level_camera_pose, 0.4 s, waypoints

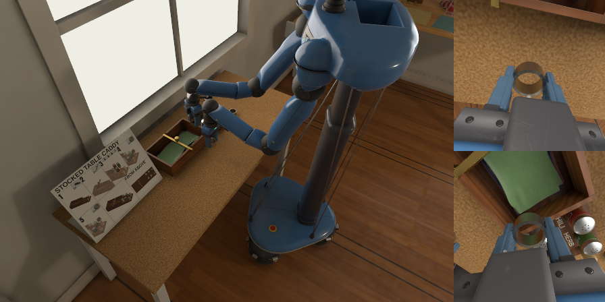R -157 1150 1261, 0 100 0, -58 0 81, 45. L -64 1168 1129, 0 100 0, 56 0 83, 45. Base. Camera 2050, 1 74 67, 100 -1 0
R461788565500600500442500581045 L484792532500600500556500583045 B500500500

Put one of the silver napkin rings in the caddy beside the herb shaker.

R461787565500600500442500581035 L484792532500600500556500583035 B469435470
